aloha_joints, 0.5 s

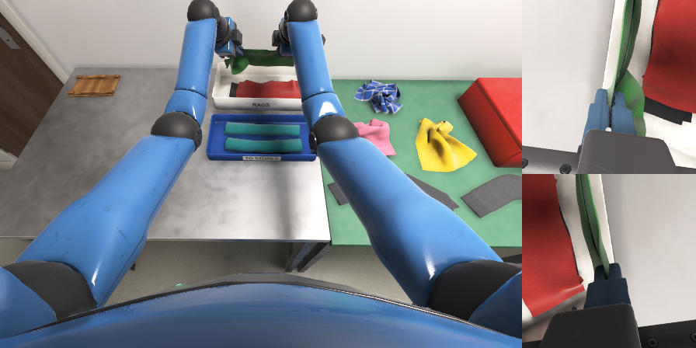R joints -11 60 53 1 -75 -82, 845 -69 160, 61 12 -78, 79 1 62, 3. L joints -7 61 50 13 -74 -91, 849 76 160, 57 -29 -77, -79 5 -61, 6. Torso joints 577. Base. Head 0 60. Camera 97 0 636, 50 0 -87, 0 -100 0
[-0.116, 1.069, 0.878, 0.233, -1.286, -1.590, 0.07, -0.187, 1.054, 0.922, 0.009, -1.302, -1.437, 0.03, 0.577, 0.000, 0.000, 0.000, -0.001, 1.050]

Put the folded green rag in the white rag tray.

[-0.120, 1.114, 0.633, 0.256, -1.085, -1.649, 0.00, -0.176, 1.080, 0.719, 0.012, -1.120, -1.442, 0.00, 0.577, 0.000, 0.000, 0.000, -0.001, 1.050]
